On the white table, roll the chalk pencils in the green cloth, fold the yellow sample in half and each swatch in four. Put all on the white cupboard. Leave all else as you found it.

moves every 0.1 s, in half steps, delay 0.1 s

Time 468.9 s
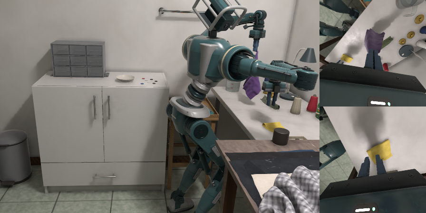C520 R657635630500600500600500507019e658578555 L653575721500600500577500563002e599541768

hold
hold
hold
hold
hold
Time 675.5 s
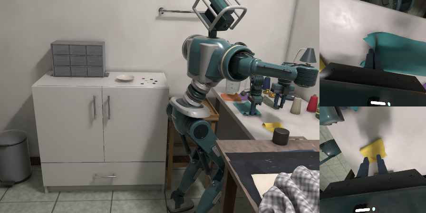C520 R666637627494600500600506507024e657574554 L646664667500600503494497600002e632576731

L500468504496498500500
L501462506496498500500
L499464510496498500500
L499468512496500500500
L500470514496500498500
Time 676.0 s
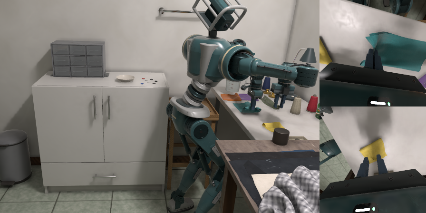C520 R666637627494600500600506507024e657574554 L646655669500600499492501600002e630572736

L498472518496500498500
L496478521496500500500
L499480524496500500500
L499482526494500499500
L499484526490500499500
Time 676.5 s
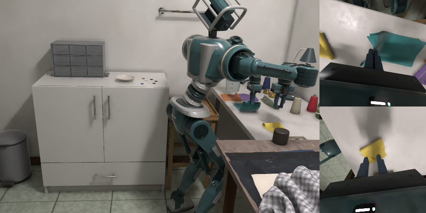C520 R666637627494600500600506507024e657574554 L646648675501600495493505600002e627568744

L498486530488500499500
L496488535490500501500
L496490535490500499500
L498494534490500499500e467498544
Re502494502 L498500536488500499500e465502542
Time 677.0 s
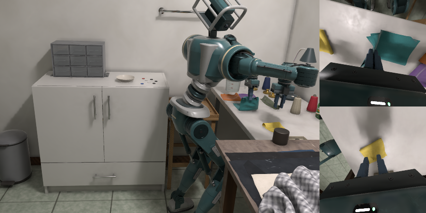C520 R666637627494600500600506507024e657574554 L645645684501599484493516598002e619567757

L498504536486500500500
L497508539486500500500
L496510537486500498500
L496510535484500498500
L498512534484500500500
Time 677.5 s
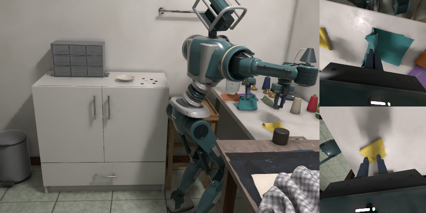C520 R666637627494600500600506507024e657573554 L644646694502596471493529596002e608570770

L498516534486500500500
L498520534488498497500
L496522535490498497500
L498522532490500499500
L499518524488500499500
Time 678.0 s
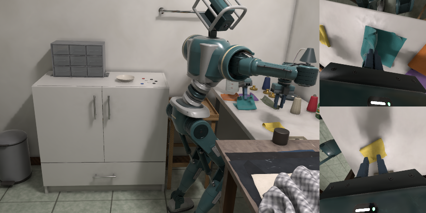C520 R666637627494600500600506507024e657573554 L643651703504591460493541591002e596576778

L500512514488500499500
L499506508
hold
hold
hold
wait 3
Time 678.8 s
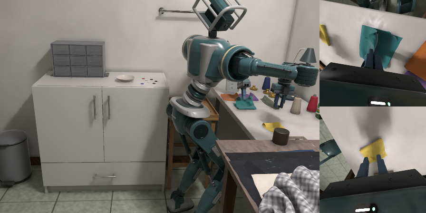C520 R666637627494600500600506507024e657573554 L643654706504589454493546588002e591580781

L500504504492500499500
L499508508486500498500
L500512516484500498500
L498514518484500498500
L498514518484500500500
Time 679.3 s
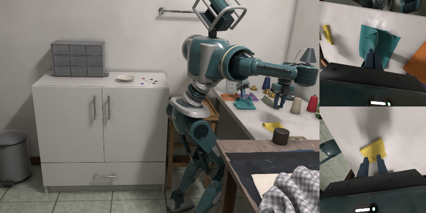C520 R666637627494600500600506507024e657573554 L643655709504584445494555583002e587583782

L498512516486500500500
L499512512488500499500
L501508508488498497500
L500504504
hold
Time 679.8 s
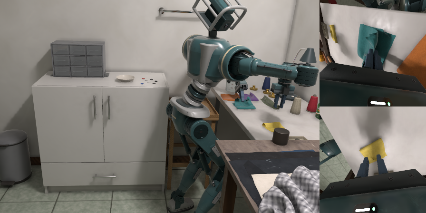C520 R666637627494600500600506507024e657573554 L643658712506576435494565576002e581588784

L500500500
hold
hold
L500500504
L499500506
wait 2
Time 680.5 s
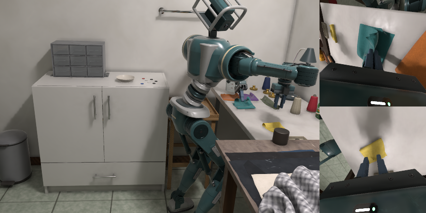C520 R666637627494600500600506507024e657573554 L643658713506576435494565576002e580588784

hold
L500500502500502500518
hold
hold
L500500498
hold
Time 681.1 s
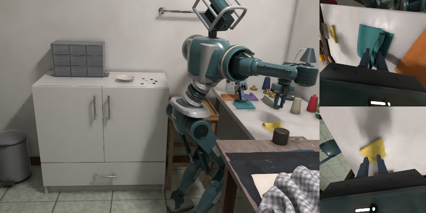C520 R666637627494600500600506507024e657573554 L643658713505576435495565576020e580588784

hold
hold
L499496508
L500490516502500502503
L499484522504500502500
L499480524506500501503
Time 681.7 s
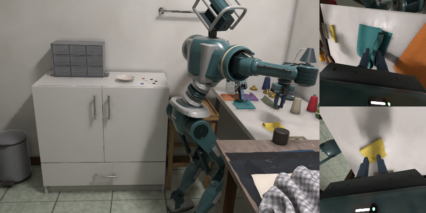C520 R666637627494600500600506507024e657573554 L643657715505577436495564576023e580588784

L497472525514500500500
L499466522522500501500e499458506
L498468518525500503500
L500474514523500503500
L499486508514500502503
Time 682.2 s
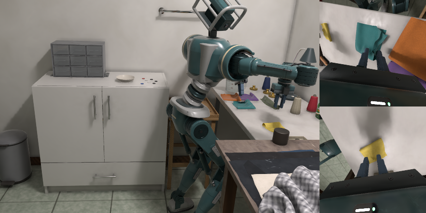C520 R666637627494600500600506507024e657573554 L642649721504586450494551586024e579580786

hold
L500500500
hold
R500500500500502500503 L500500500502500500500
R500502498500512500500 L500502500506500499500
R502506496500526498503 L500502498512500501505
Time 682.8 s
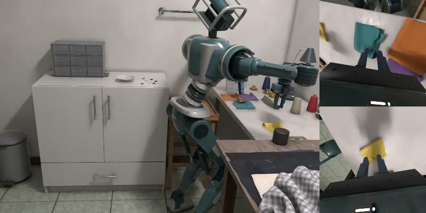C520 R666637627494600500600506505027e657573554 L642648722503589454493546589027e580577786

R501510492500532498500 L499504494516500502500
R503512488500532498500 L499504492516500502506
R502516484500532498500 L499506494516500502500
R502518484500532498504 L499506494516500500503
R502520482500530498500 L499506492514500502500
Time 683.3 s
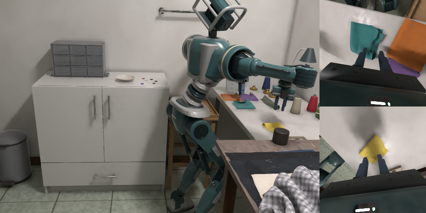C520 R666640624496600501597505476032e655574551 L642649721502595468493532594038e585575784

R502520482500530500500 L499506494514500502500
R502520484500532500500 L502506496514500500500
R502520486498532498504 L502508496510500501500
R501522488498532498500 L499508494508502501500
R501522488500534500500 L499510494508500501503
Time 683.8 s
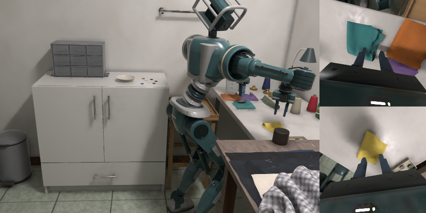C520 R667646619497600501585503448036e651576548 L642651719501598480492520598038e591573781

R502524486500534500500 L499510494508500501500
R502526486500534500503 L500510496508500501504
R501526488500534498500 L500510496508500501500e519490490
R501526488500534500500 L500510496508500499500e517492490
R501524490502534500500e493500495 L500508498510500499500
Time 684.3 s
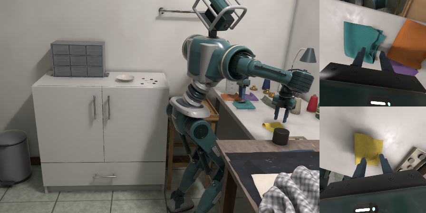C520 R667653616498600502564503423039e648578546 L642654718501599488492512599042e596573778

R501520492500534500503 L500506498510500501500
R501514494500534500500 L500506500508500501500
R500512496500530500500 L498506500508500501503
R500504500500518500500
R500500500500506500500 L500500500
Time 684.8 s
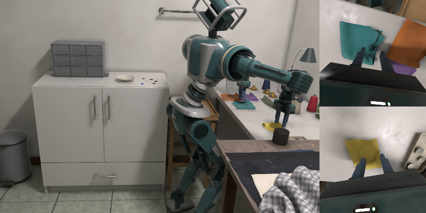C520 R667657614498600503538503408042e647578545 L642655717501600496492504600045e601571775

hold
hold
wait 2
R500508498 L500508498
R499516494 L500518496
R499522492 L500524496
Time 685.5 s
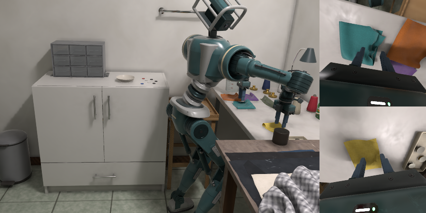C520 R667658614498600503537503407042e647579545 L642657717501600496492504600045e601572775

R499524492 L502526496
R500524496 L502526496
R500520498 L500522498
R500514500 L500514500
R500510500 L500510500
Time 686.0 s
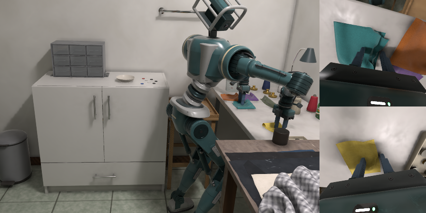C520 R667664612498600503537503407042e647580545 L642663716501600496492504600045e603576774

R500506500 L500506500
hold
hold
R500506500500500500497 L500504500500500502495
R500504500
R500504500 L500504500498500500500
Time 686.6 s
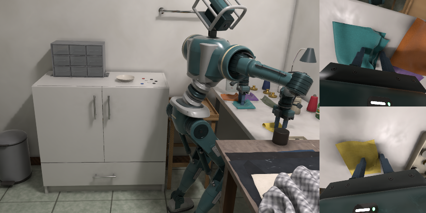C520 R667665612499600503537503407039e648580545 L642664717500600497492503600041e603576774

hold
hold
R500504500500500500497 L500504500500500500496
hold
hold
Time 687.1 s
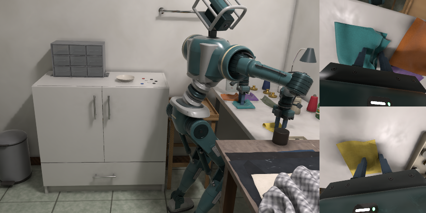C520 R667665612499600503537503407036e648580545 L642664717500600496492504600036e603576774

R500504498500500502496 L500504500500500500495
hold
hold
hold
R500504498500502500496 L500504500500500502496
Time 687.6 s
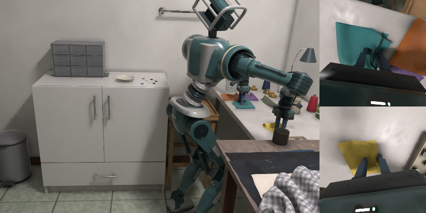C520 R667664612498600503537504407032e647580545 L642664716501600496492504600032e603576774

hold
R500504500498500500500
L498504502
hold
hold
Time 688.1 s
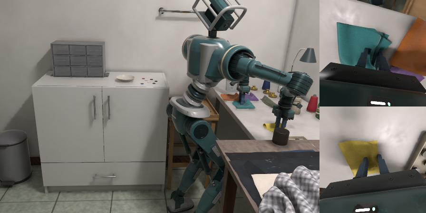C520 R667664613499600503537503407028e648580545 L642664716500600496493504600028e603576774

R500504498500500500496 L500504502500500500496
hold
hold
hold
R500504498500500500496 L498504502502500500496
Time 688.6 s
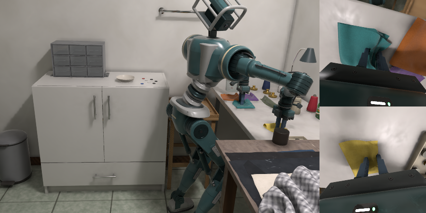C520 R667664612499600503537503407024e647580545 L642664716500600495493505600024e603576774

hold
hold
hold
R500504500498500500495 L500504502500500502495
hold
hold
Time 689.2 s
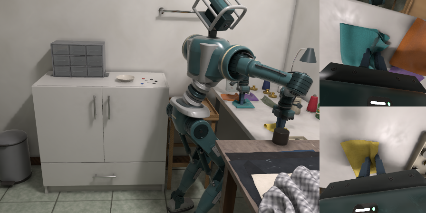C520 R667664613499600503537503407016e647580545 L642664716500600495493505600016e603576774

hold
R500504498500502500496 L500504502502500500496
hold
hold
hold
R500504498498500502496 L500504500500500500495
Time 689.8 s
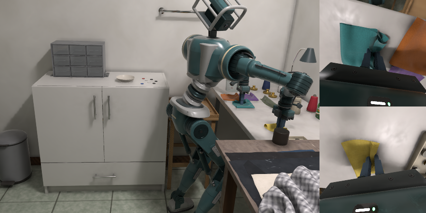C520 R667664613499600503537503407012e647580545 L642663716500600496493504600013e603576774

hold
R500504500500500500497 L498504500500500500497
hold
L500504500500498502497
hold
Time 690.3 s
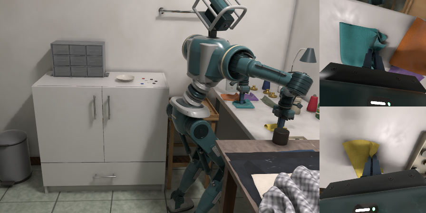C520 R667664612499600503537503407003e647580545 L642663716501600496493504600008e603576774

R500506500500500500497 L500504500500500500500
hold
L500504500500500500497
hold
hold
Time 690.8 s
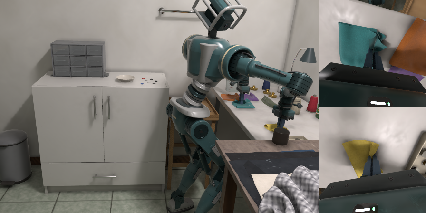C520 R667664612499600503537503407003e647580545 L642663717501600496493504600005e603576774

R498498500 L500498500
R498490502 L500488498
R498480504 L500478498502500500500
R498472504 L500472498
R499470506 L501470494
R497470508498500500500 L501468492502500502500
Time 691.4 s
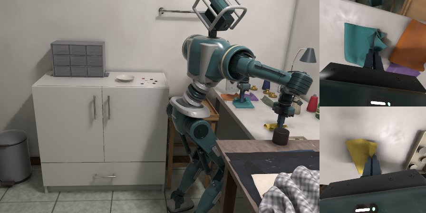C520 R667660613499600503537503407003e647580544 L642659716501600497492503600004e603574774

R495470511 L501468488
R495470511498500500500 L500470486
R495476509 L501476488502500500500
R497484508 L501484492
R498492504 L502492496
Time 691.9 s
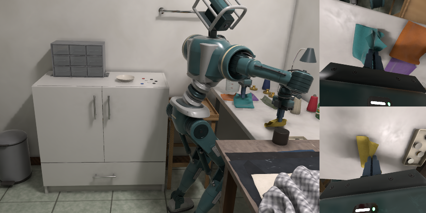C520 R666652616499600502537502407003e647578545 L642651713500600498493502600004e604570773

hold
hold
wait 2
R500490502498500498500 L500490498500498500500
R501480506 L500478496502496500500
R499466510 L501466492502496500500
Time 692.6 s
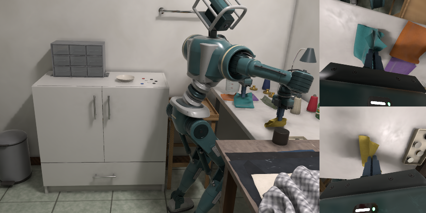C520 R666651616499600501536501407003e648578545 L642649712500600498492502600004e605569773

R499456512498500500500 L501456490502496502500
R502450514e513482510 L501450492502496502500
R500450516e515480510 L501448494502494500500
R502450520 L500448500500492500500
R507452523 L501448506500492500500e486468504
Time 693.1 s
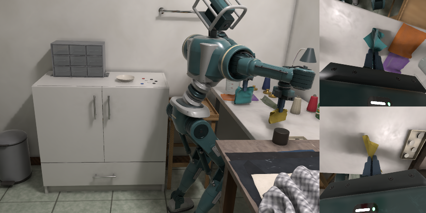C520 R666639620500600500536500407003e651574547 L642637710500600500487500599004e605563772

R511448527 L501444512500490500500
R514446531 L502440516500490500500
R516446532 L500440520500490502500
R518448532 L501442522500490502500
R518452530 L502448520500490500500
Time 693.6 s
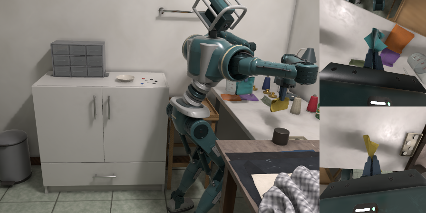C520 R669624627500600500536500407003e657570554 L643621714500600500479500598004e600555774

R515460526 L502454518500490500500
R510470519 L502466514500490500500
R507482511 L501480510500490500500
R503492506 L501490506
R502498502
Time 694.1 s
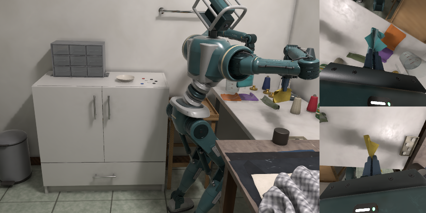C520 R673615634500600500536500407003e661566560 L643610718500600500470500595004e595551775

hold
hold
hold
hold
hold
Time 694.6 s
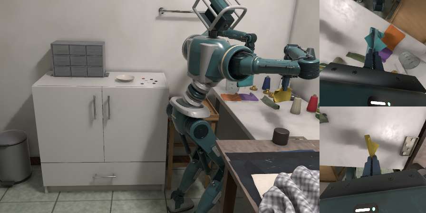C520 R673614634500600500536500407003e662566560 L643610718500600500469500595004e595551775

hold
B496500500
B488500500
B478500500
B468500500
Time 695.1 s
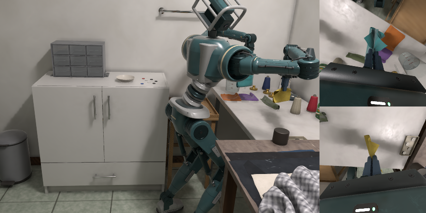C520 R671615633499600500536500407003e660566559 L641610718499600500469500595004e593551774

B459500500
B452500500
B446500500
B440500500
B436500501
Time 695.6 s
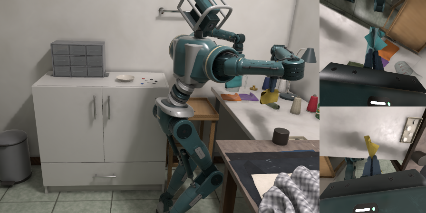C520 R650614625500600500536500407003e638566551 L619610709500600500469500595004e571551766

B434500501
B433500500
B433500500
B435500500
B439500500
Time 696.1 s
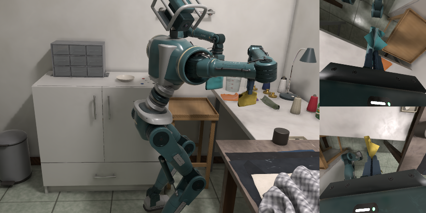C520 R615614611500600500537500407003e604566538 L585610696500600500469500595004e537551753

B444500500
B450500500
B457500500
B465500500
B474500500
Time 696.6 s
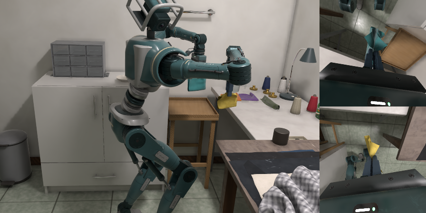C520 R588614600500600500537500407003e576566527 L557610685500600500469500595004e509551742

B483500500
B493500501
B499501504
B500502510
B498503519
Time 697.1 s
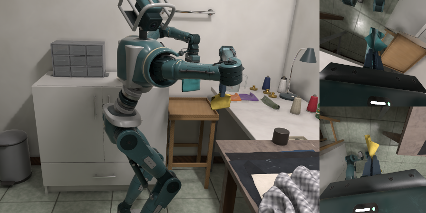C520 R580614598500600500537500407003e569566524 L550610682500600500468500595004e501551739

B496504527
B494506535
B494507542
B493508549
B493509555
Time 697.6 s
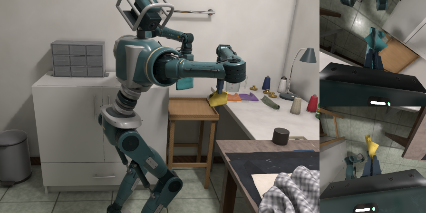C520 R579614612500600500547500412003e576566537 L539610692500600500458500591004e484551743

B492510560
B491511566
B490511571
B490512574
B490512577
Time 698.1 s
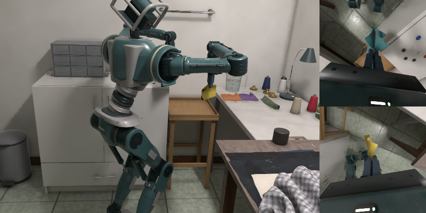C520 R571614640500600500567500426003e586566567 L513610709500600500438500578004e448551745

B489512580
B489513581
B489513581
B489513581
B489513581
